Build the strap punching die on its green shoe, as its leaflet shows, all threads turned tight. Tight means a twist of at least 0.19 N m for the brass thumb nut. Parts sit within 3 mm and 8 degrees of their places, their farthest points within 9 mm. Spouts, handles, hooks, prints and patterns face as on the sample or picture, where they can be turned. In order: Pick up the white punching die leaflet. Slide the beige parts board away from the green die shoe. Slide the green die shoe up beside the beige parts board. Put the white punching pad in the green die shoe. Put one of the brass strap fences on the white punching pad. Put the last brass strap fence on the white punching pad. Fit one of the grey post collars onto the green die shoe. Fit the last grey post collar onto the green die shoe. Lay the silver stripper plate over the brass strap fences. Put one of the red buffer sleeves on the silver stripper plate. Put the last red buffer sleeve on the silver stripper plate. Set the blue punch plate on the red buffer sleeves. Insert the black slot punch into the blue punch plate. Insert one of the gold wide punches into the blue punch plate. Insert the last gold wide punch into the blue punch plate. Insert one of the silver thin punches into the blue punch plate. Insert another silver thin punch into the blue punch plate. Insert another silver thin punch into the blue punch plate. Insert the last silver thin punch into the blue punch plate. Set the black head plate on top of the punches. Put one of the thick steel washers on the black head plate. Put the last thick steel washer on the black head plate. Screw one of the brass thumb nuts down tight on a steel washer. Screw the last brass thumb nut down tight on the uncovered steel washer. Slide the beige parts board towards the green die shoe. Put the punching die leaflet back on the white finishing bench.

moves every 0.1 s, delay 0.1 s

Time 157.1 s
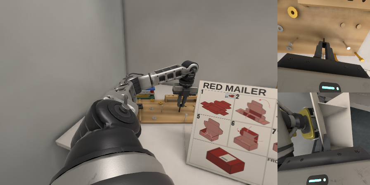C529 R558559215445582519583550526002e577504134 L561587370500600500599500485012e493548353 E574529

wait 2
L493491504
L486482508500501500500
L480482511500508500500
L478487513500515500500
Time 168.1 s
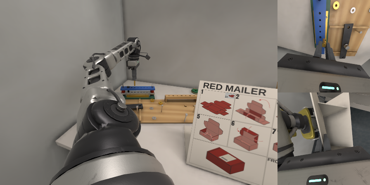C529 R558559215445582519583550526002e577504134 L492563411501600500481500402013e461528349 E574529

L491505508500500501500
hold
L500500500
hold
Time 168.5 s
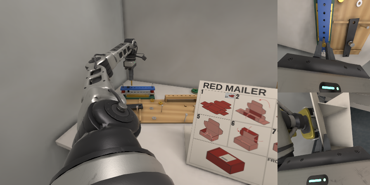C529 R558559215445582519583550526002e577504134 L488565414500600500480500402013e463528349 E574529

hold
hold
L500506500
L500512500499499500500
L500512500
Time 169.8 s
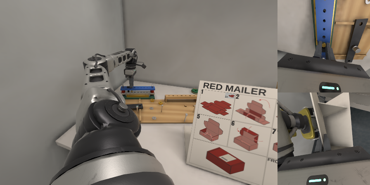C529 R558559215445582519583550526002e577504134 L488578414500600499481499402013e460528348 E574529

hold
hold
L500500500500500500514
hold
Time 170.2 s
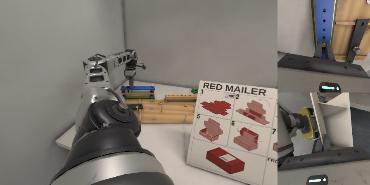C529 R558559215445582519583550526002e577504134 L488579414500600499481499402014e460528348 E574529

hold
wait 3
L501484500e501504500
L506470497
L521470489
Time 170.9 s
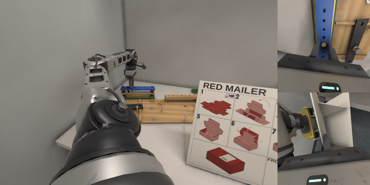C529 R558559215445582519583550526002e577504134 L488577414500600499481499402027e460528348 E574529

L537480480500501499504
L547491475
L549500473499501498500
L550505473
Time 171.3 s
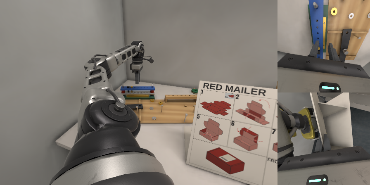C529 R558559215445582519583550526002e577504134 L502568407501600499481500402031e462529349 E574529

L550506473499500498500
L550506473500500498500
L550506473500501497500
L550506473
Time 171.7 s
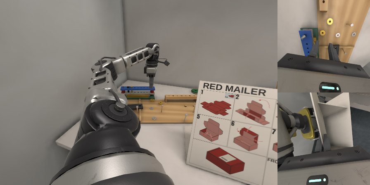C529 R558559215445582519583550526002e577504134 L523570396503600499480499402031e468532351 E574529

L550506473499500498500
L550506473499500498500
L550505473500501498500
L550505473500501498500
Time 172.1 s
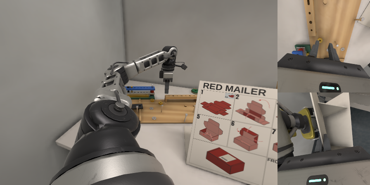C529 R558559215445582519583550526002e577504134 L545572384506600498480499402031e480538354 E574529

L549506473499501498500
L549506473499500498500e538507497
L550506473500500498500
L550505473500501497500
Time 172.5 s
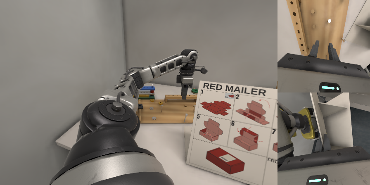C529 R558559215445582519583550526002e577504134 L567575373509600497479499402031e497542354 E574529

L550506473
L549507474500500498500
L548508474500500497500
L537510480
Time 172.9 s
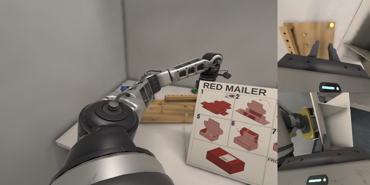C529 R558558215445582519583550526002e577504134 L589577362511599497478500402031e515544349 E574529

L524511487
L511508494
hold
hold
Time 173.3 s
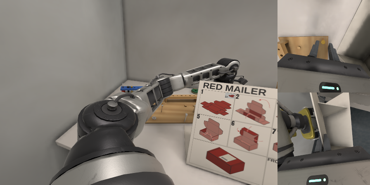C529 R558559215445582519583550526002e577504134 L600581355513599497478500402031e524546345 E574529

hold
hold
L500506501
L500512502499501500500
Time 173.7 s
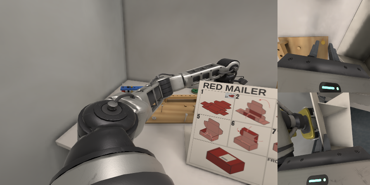C529 R558559215445582519583550526002e577504134 L600581355514599497478500402031e524546345 E574529

L500513502
L500511500
hold
hold
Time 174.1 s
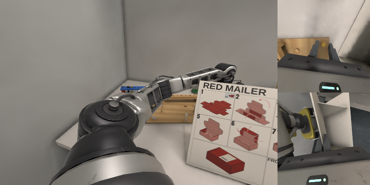C529 R558559215445582519583550526002e577504134 L600587356513599496477499403031e524548345 E574529

hold
L500500500500500500469
hold
hold
hold
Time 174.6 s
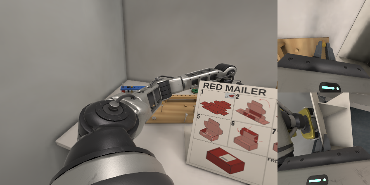C529 R558559215445582519583550526002e577504134 L600587356513599496477499403013e524548345 E574529

hold
hold
L500485500
L497470502
L487464507
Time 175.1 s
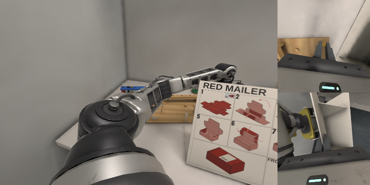C529 R558559215445582519583550526002e577504134 L600585356513599496477499403013e524547345 E574529

L475469514500499500500
L463477522500497500500
L455486526500497500500
L451493528500497500500
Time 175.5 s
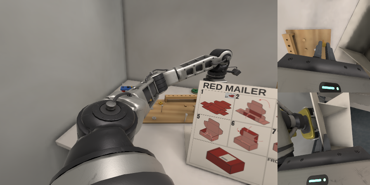C529 R558559215445582519583550526002e577504134 L591571361514599497479500402013e517542349 E574529

L451495528500497500500
L451495528500497500500
L451495528500497501500
L451495528499497501500
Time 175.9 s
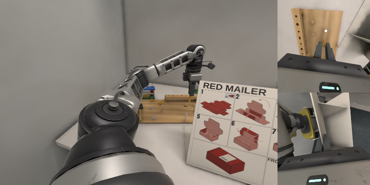C529 R558559215445582519583550526002e577504134 L569569373514599498483500401013e497541354 E574529

L451496528499497500500
L451496528500497500500
L451495528
L451495528500497500500
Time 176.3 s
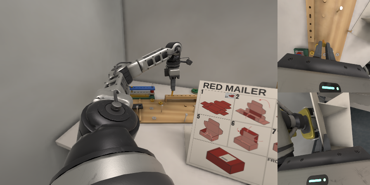C529 R558558215445582519583550526002e577504134 L548567385514599498488499401013e480537354 E574529

L451495528500497500500
L451495528500497501500
L451496528500497501500
L451496528501497500500
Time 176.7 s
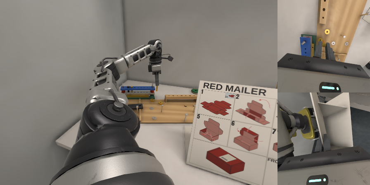C529 R558558215445582519583550526002e577504134 L527565396514599498491499400013e468532351 E574529

L451495528501497500500
L451496528500497500500
L453498527500497501500
L462503521500497501500
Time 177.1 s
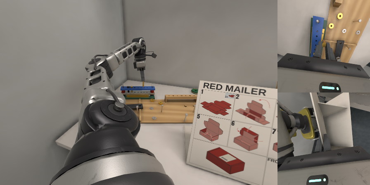C529 R558559215445582519583550526002e577504134 L506563408514599499496499400013e463529349 E574529

L475507514
L488505507
L497502503
hold
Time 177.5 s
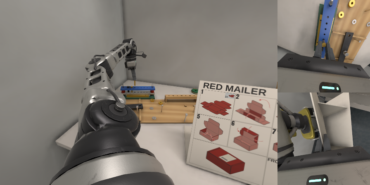C529 R558558215445582519583550526002e577504134 L494565415514599499498499400013e463529349 E574529

hold
L500505499501500500500
L500511498
L500512498
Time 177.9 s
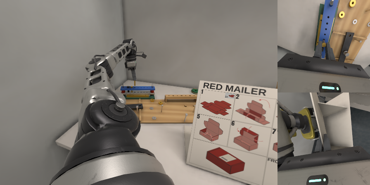C529 R558559215445582519583550526002e577504134 L494566415514599500498500400013e462529349 E574529

L500510499
L500511500
L500514500
L500517500
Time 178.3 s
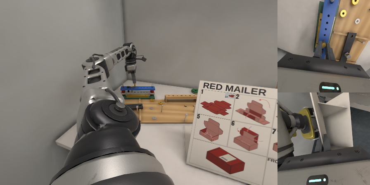C529 R558559215445582519583550526002e577504134 L494571414514599500499500400013e460528348 E574529

L500517500
L500514500
L500510500
L500505500
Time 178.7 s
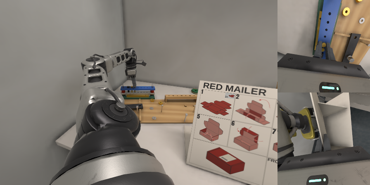C529 R558558215445582519583550526002e577504134 L494578414514599500498500400013e459528348 E574529

hold
L500500500
hold
L500500500500500500514
hold
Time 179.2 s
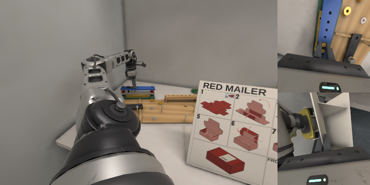C529 R558559215445582519583550526002e577504134 L494579414514599500498500400013e459528347 E574529

hold
hold
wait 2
L501486500
L503472498500499500500
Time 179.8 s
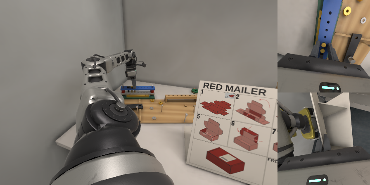C529 R558559215445582519583550526002e577504134 L494579414514599500498500400027e459528348 E574529

L510472490500496501500
L518480483500493502500e496501499
L524490477499489503500e494499496
L528497473499484503500e495497497
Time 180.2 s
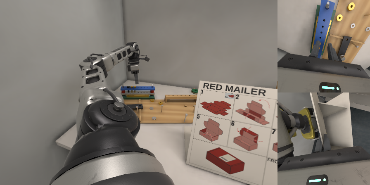C529 R558559215445582519583550526002e577504134 L499568409512599501506501400027e458528347 E574529

L531503468499482504500e496500498
L535506466499482503500
L537508465499482503500
L537508464498481504500
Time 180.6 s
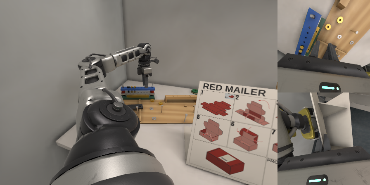C529 R558559215445582519583550526002e577504134 L513570396506600502531500405027e457528347 E574529

L538507463498481503500
L537507464498482503500
L537508464497482503500
L537508464497481503500
